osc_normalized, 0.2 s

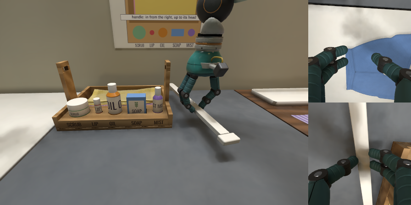R 523 -190 821, 1 0 -100, -2 100 0, 16, tips 0 -11 143, 12 22 146, -12 24 145. L 505 328 971, 0 1 -100, -100 10 0, 40, tips 0 29 146, 12 -28 147, -12 -28 147. Base. Head -9 26. Camera 194 -14 999, 89 -14 -43, -15 -99 0

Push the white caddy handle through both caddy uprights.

[0.028, -0.092, 0.107, 0.001, -0.002, 0.221, 0.98, 0.000, 0.000, 0.000, 0.000, 0.000, 0.000, 0.000, 0.000, 0.000, 0.046, -0.140, -0.005, -0.017, -0.012, 0.000, 0.37, 0.000, 0.000, 0.000, 0.000, 0.000, 0.000, 0.000, 0.000, 0.000, 0.000, 0.000, 0.000, 0.000, 0.000]
